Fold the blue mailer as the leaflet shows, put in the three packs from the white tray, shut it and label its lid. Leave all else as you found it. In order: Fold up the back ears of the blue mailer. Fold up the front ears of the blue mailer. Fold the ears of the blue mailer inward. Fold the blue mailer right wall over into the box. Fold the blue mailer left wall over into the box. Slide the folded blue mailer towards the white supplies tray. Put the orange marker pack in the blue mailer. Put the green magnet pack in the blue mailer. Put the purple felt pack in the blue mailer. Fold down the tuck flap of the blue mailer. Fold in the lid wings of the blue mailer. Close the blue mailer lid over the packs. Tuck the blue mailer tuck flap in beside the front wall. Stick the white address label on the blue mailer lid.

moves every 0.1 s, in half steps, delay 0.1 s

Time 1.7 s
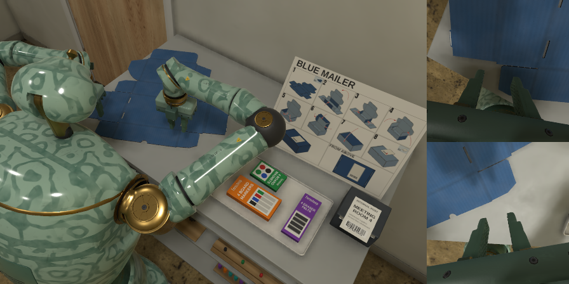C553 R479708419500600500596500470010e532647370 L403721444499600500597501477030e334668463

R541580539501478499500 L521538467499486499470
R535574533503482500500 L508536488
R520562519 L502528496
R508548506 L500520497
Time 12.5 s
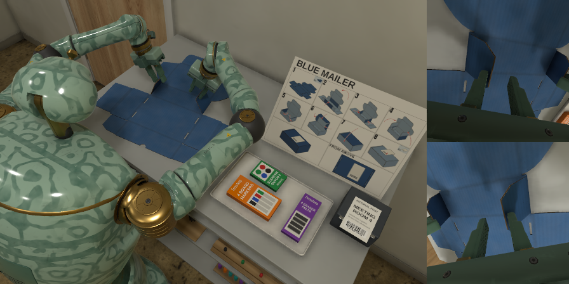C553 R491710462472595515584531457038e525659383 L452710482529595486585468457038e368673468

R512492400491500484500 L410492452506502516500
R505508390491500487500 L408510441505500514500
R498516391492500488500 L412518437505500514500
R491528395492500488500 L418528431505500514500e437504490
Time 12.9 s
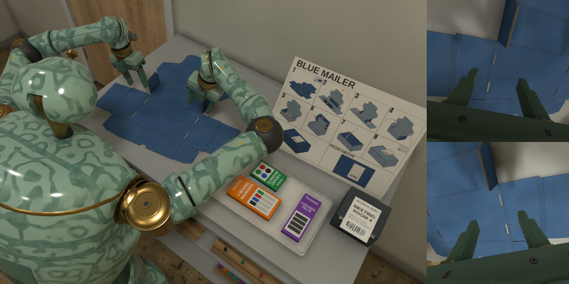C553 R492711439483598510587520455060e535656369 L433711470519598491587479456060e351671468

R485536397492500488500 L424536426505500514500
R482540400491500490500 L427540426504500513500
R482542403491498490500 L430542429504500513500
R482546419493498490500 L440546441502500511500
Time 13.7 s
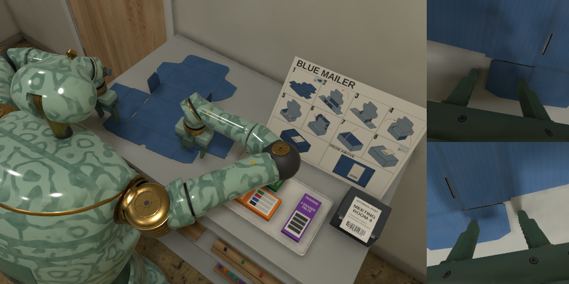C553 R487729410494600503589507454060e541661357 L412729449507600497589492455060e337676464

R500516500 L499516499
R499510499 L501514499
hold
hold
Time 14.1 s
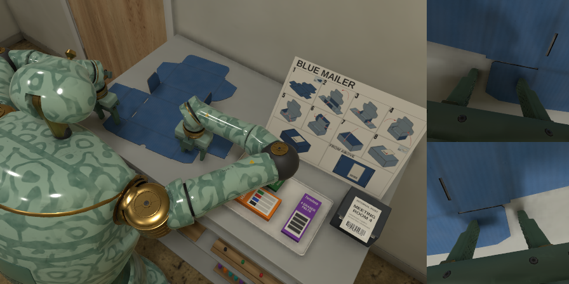C553 R487730410495600503589506455060e541661358 L412729449506600498589494455060e338676464

R483506508 L516506491
R468500516 L530500483
R474500513 L525498486
R488498505
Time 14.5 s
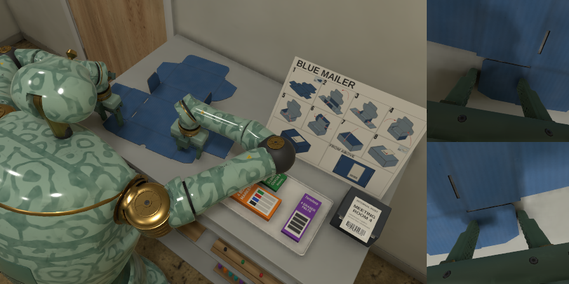C553 R484730412496600502589505454062e539661363 L416729447505600498589494455062e342676466

R494494500 L504494496
R496488501 L504488496
R494482503 L504480496
R491476502 L507476496
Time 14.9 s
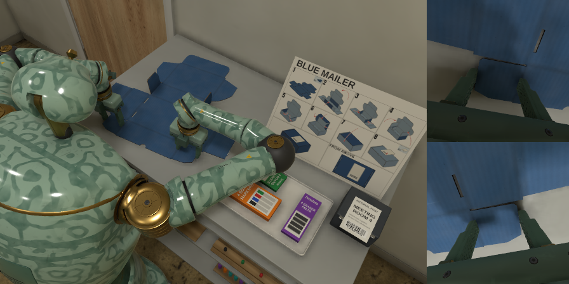C553 R483728412495600503589505454062e539660362 L416727447506600497589494455062e342675466

R488470505 L510470493
R485466508501500504500 L515466492497500497500
R478466512506500513500 L522468488492500488500
R471470516513500523500 L529470484488500478500
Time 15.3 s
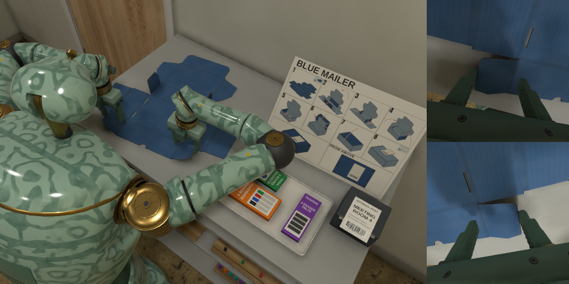C553 R481721413492600504588509454064e539658362 L418720446508600496589491455064e343671466

R461470519516498529500 L539468478486500470500e490522495
R451472526517498530500 L549472474483502467500
R446488527517498533500 L552488471482502468500
R449506527517498533487 L552506471483500470487
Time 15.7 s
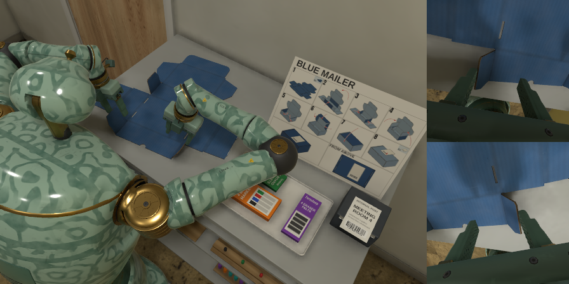C553 R473711417475596514585529456061e540660360 L426711442527596488585470456061e342673466

R455526525514500530500 L551524473482500471500
R458540522512500527487 L545538475481500474489
R465556518508500520500 L535554482488500481500
R470540517508500515496 L529538484494500484496
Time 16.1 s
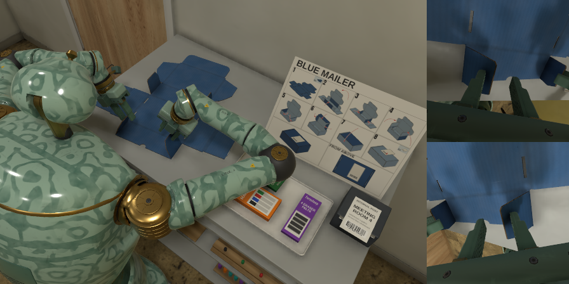C553 R465718422459589521579546459038e540670361 L435717437541588478579453460038e343683465

R478532506 L516532485
R490534504503500503500 L510532493499500496500
R497530503 L506528500
R501514499501500499500 L501516501500500500500
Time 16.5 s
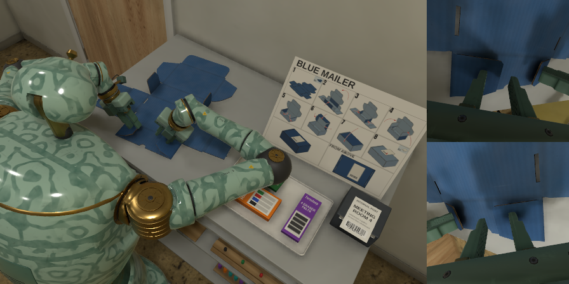C553 R461725423456587522577550460034e540675362 L438724436545586477577450461034e343689464

R510470493495500488500 L502478509504500507500
R522428485488500478497 L512446519506500513466
R527414470486500475500 L541450527503500506500
R528424450487500477469 L572472532499500496500
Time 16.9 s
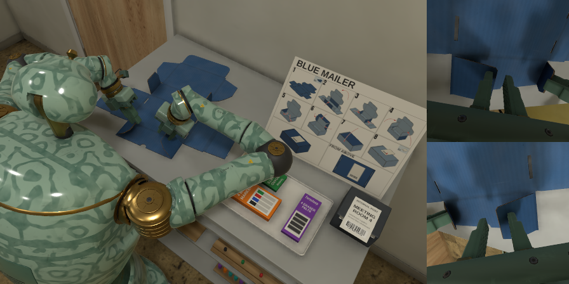C553 R466713420468593517583536457031e539663364 L442717440540589479579455460000e351682467

R519456426490500480500 L588496525498500491500
R508490411492498485500 L591512514498500491500
R503530432495498491500 L592520506497500494500
R503560465 L592522503497498494500
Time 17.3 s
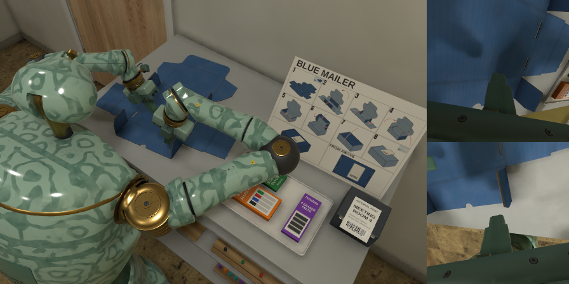C553 R468710404478597512586525456000e541658358 L462718443544587476577450461000e367685467

R501562486 L585526504499498493500
R500548494 L571526503499500493500e557532483
R499524496 L542528502
R499506499 L518530499
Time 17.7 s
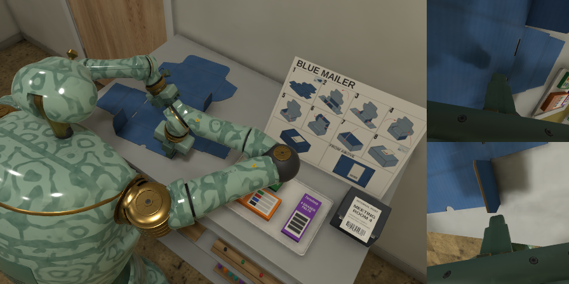C553 R469721402478597511586524456000e541664357 L477725444547585475576447461000e380691464

L504526499
L500520500
L500512500
hold
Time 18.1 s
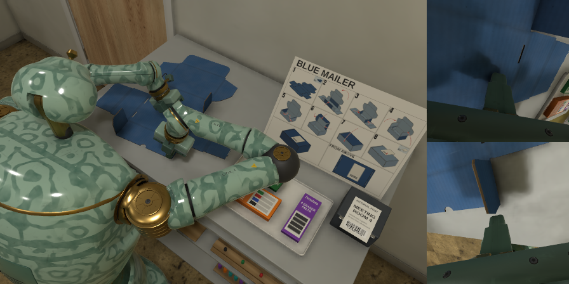C553 R469721402479597511587524456000e541664357 L477729444547585475575447461000e380694463

hold
R505500509 L500510500
R509498519 L500514500
R510492520 L500516500
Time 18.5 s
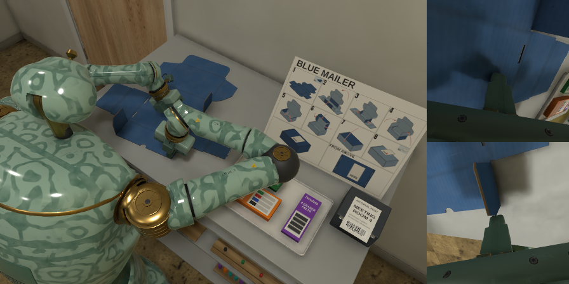C553 R469721404478597511587524456000e541663358 L477729444548584476575446461000e380694463

R510486520
R512482525
R514480528
R517478530
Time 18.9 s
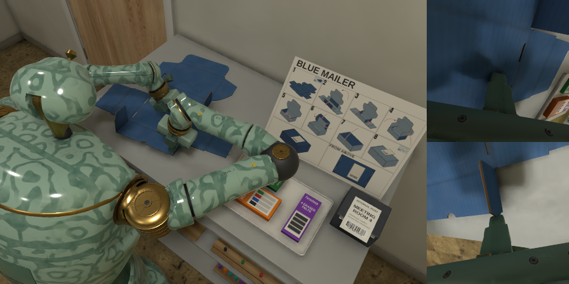C553 R471717408478597510587524456000e541662358 L477729445548584476575446461000e379694463

R518476535
R522478545
R525482551
R529490555
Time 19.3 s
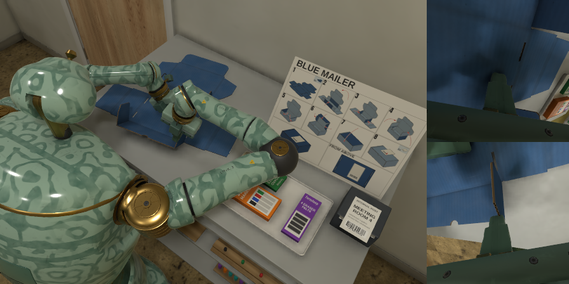C553 R475711416478597510586524456000e540659360 L477729445549584476575446461000e379694463

R531502558
R534514561
R530518557500502500500
R525488545499508501500
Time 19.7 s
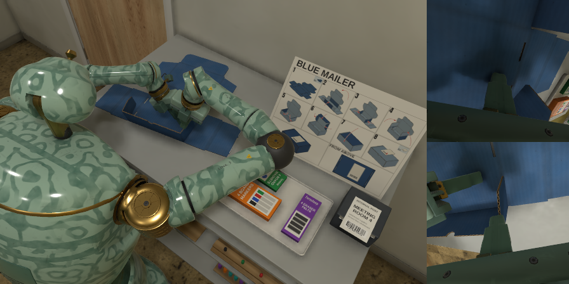C553 R482712428478597510586524455000e538659365 L477729445549584476575446462000e379694463

R521454538497516500500
R527456556497518500500
R539484578499516501500
R547500590497516503500
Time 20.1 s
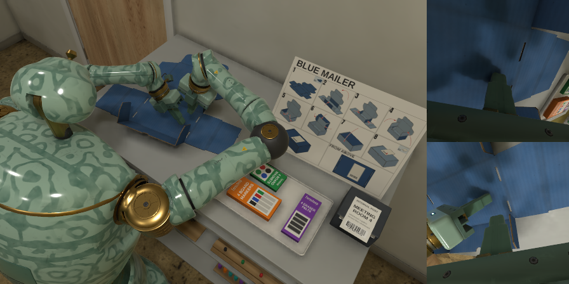C553 R488705441478597511580524445000e534655371 L477729445548584476575446462000e379694463

R547500593497516503500
R545500591497516500500
R548502591497516500500
R544504587499516501500
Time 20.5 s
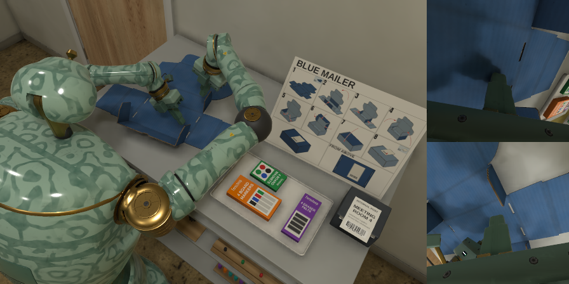C553 R499705461478597510572523435000e523655384 L477729445548584476575446461000e379694463

R542508581499516501500
R534532564500512500500
R522564542501508499500
R513574523
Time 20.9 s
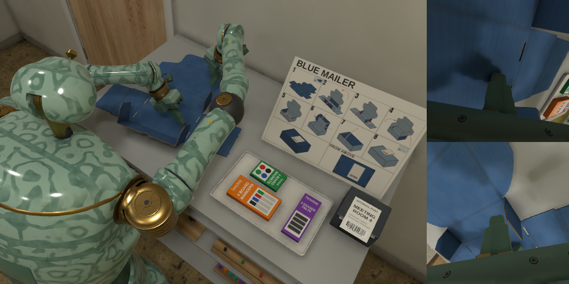C553 R505712474478597510566523428000e509661397 L477729445548584476575446462000e379694463

R507564510
R501540501
hold
R500502500
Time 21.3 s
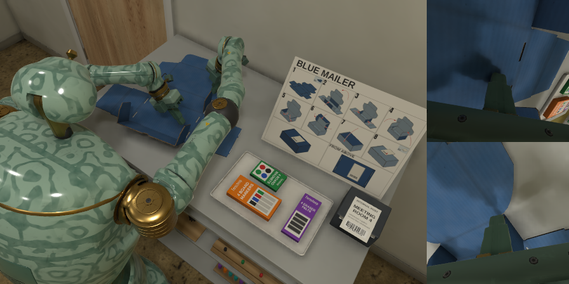C553 R506721475478597511566523428000e509666398 L477729445548584476575446461000e379694463

hold
hold
R497500497
R490500492500496500500
R488494487
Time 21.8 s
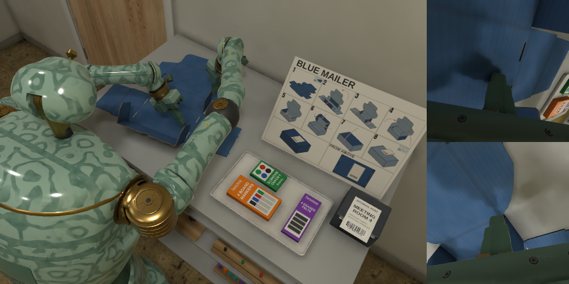C553 R506721475479597511566523428000e510666397 L477729445548584476575446461000e379694463

R492488483501500499500
R491482478504500499500
R488480475504500499500
R486478472506502497500
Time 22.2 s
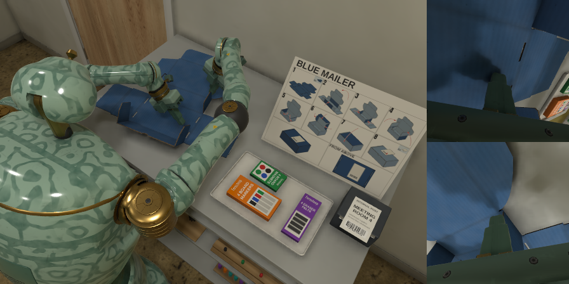C553 R504718472480597514567524430000e518663391 L477729444548584475575446461000e379694463

R484476468506502497500
R481476461507502496500
R477480454507504496500 L501516501501498501500
R474488445509504495500
